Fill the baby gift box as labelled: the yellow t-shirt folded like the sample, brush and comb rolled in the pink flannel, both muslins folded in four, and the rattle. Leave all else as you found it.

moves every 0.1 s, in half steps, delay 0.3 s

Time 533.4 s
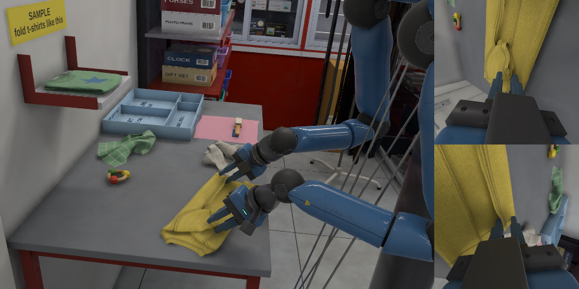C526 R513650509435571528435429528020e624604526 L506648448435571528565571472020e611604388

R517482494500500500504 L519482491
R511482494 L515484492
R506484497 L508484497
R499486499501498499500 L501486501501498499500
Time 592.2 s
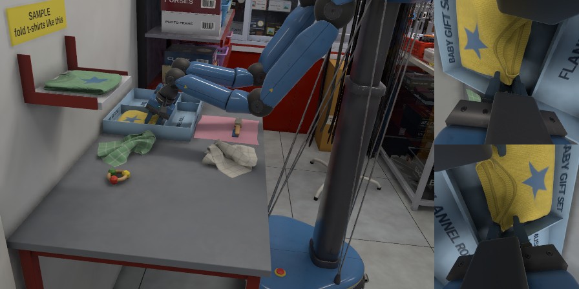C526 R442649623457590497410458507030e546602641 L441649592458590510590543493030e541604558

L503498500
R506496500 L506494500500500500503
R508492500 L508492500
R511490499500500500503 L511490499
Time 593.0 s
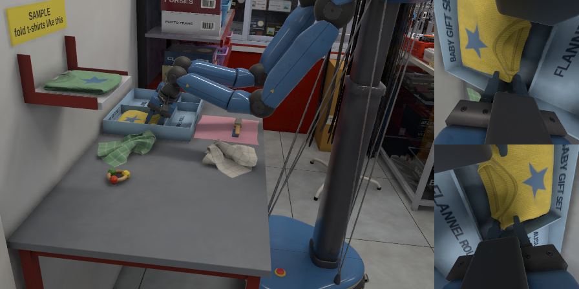C526 R445647623457590497410458507030e548604641 L444647591458590510590543493033e543605558

R517482499 L517482499
R517478499 L517478499
R518474498499500499500 L517474499500500497500
R520472499 L520472499
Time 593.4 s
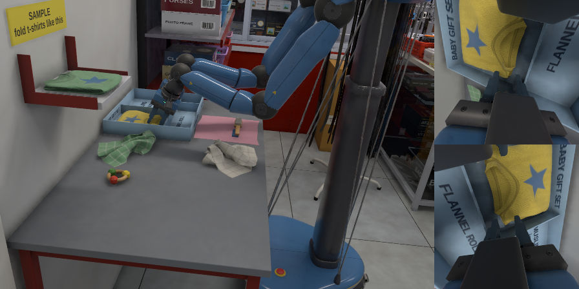C526 R448644623457590497410458507034e550605641 L446644591458590510590543493033e545606557

R520472499500500497500 L520472499
R518472498 L520474499
R515476498 L515476498500500497500
R514482499 L514482499
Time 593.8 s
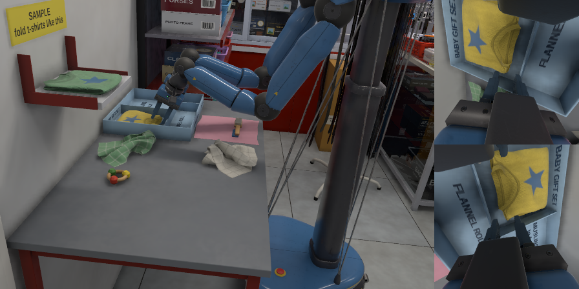C526 R452639622458590496410458507034e552606641 L450639591459591510591542493033e546607557

R523490505500500497500 L521490500
R536498508501500496500 L534498501499500499500
R547502513501500496500 L547500502498500496500
R556500516501500496500 L554500503497500494500
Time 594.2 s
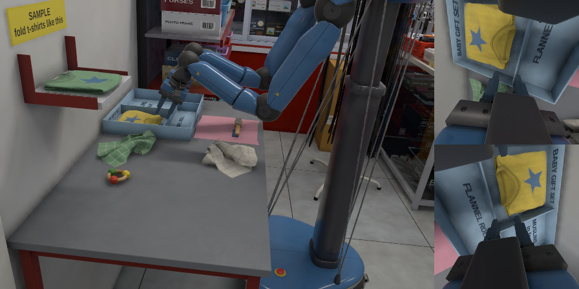C526 R456633622459591496409459507034e554607642 L455633591460591510591541493033e549608557

R563502517503500494500 L560502503497500494500
R567502518503502494500 L565502503497500494500
R572502519503502494500 L568502502497498494500
R575502519503500494500 L570502504497498494500
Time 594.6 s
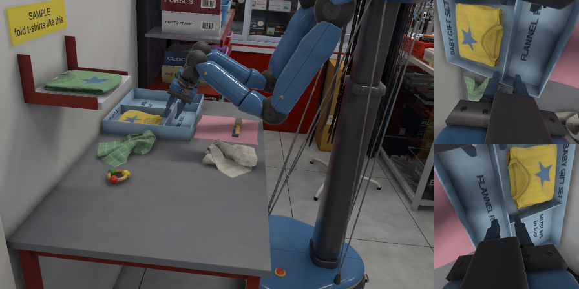C526 R465633625461592497408462507034e560610643 L464633591462592509592538493033e554610556

R575502519503500494500 L572502504497500494500
R576502520501502493500 L574502502498500493500
R575502519501502493500 L572502504498498493500
R572502519503500494500 L570502504497498494500
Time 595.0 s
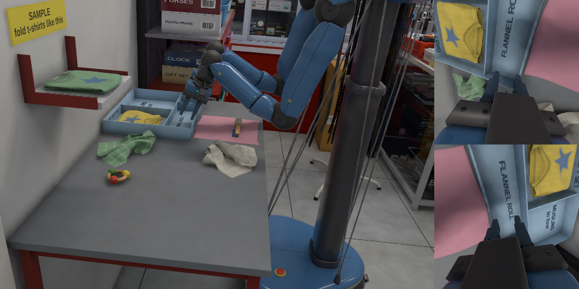C526 R481634629465594499407465507034e572613646 L479634591466594506593535493033e563613554

R569502519503500494500 L565500503497500494500
R565502518503500494500 L561500501497500494500
R556502516503500494500 L554502503497500494500
R547500513501502496500 L547502502498500496500
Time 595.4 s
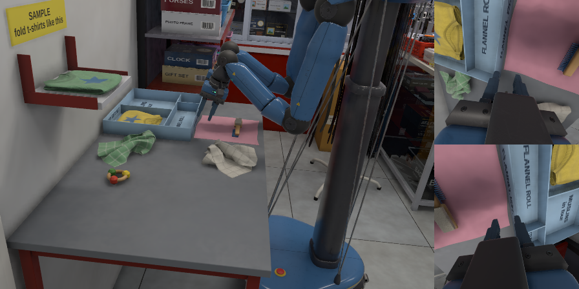C526 R498634633469595500405469507034e585615649 L495634592469595504595531493033e572615550

R539500511501502496500 L538502502498500496500
R531502507501500496500 L530502500
R517502505 L516500501
R504500501
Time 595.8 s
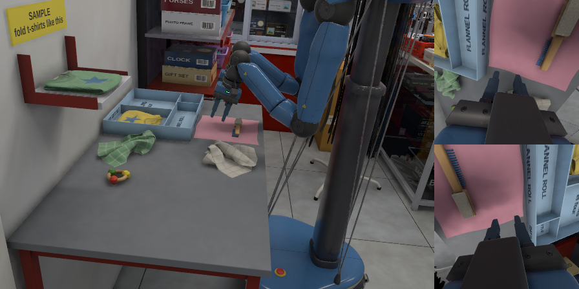C526 R511634637472596502404472507034e596616651 L507634593472596502596528492033e578616547

hold
hold
hold
hold
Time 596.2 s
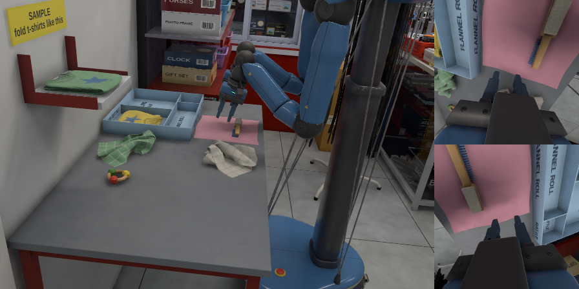C526 R515635638474597502404474507034e599615652 L511635593474596502596526492033e580616546

hold
R500500500e504492501 L500500500e503492497
R500502500e510482501 Le505484494
Re514474502 L500502500e510476492
Re516470503 Le511472491
